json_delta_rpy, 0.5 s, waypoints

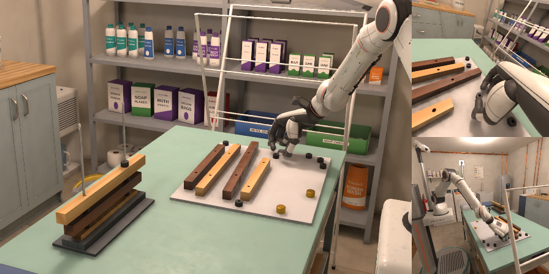R 537 -538 24, 26 23 -94, 66 -75 0, 15, tips 24 41 154, 24 93 156, 9 62 105, -14 57 93, -30 55 84. Base. Camera 221 1047 664, 32 -88 -34, -94 -35 2

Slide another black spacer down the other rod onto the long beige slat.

{"arm": {"position": {"x": 1.6, "y": -0.4, "z": -17.0}, "rotation": {"roll": -0.3, "pitch": -0.3, "yaw": -0.2}, "grip": 0.12, "thumb": {"thumb_x": 0.0, "thumb_y": -0.2, "thumb_z": 1.0}, "index": {"index_x": 0.0, "index_y": 0.4, "index_z": 0.0}, "middle": {"middle_x": 0.0, "middle_y": 0.1, "middle_z": 0.4}, "ring": {"ring_x": -0.1, "ring_y": 0.0, "ring_z": 0.8}, "little": {"little_x": 0.4, "little_y": -0.1, "little_z": 0.1}}, "base": {"forward": 0.0, "left": 0.1, "turn_left": 0.0}}
